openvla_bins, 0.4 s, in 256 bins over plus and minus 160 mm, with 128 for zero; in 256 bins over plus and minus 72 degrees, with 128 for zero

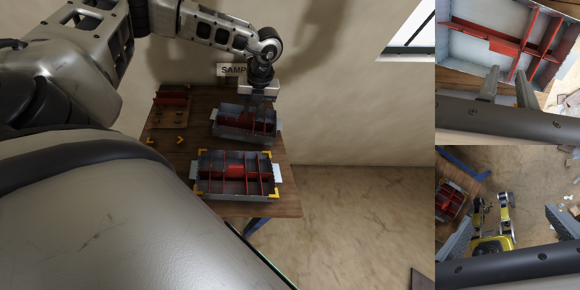R 354 -3 9, 0 59 81, 74 54 -40, 110. L 112 -101 532, 1 59 81, 99 10 -8, 26. Base. Head 42 54. Camera 464, 0 -59 -81

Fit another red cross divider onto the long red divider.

128 128 128 128 128 128 255 58 96 146 127 96 84 59 128 128 128 128 128
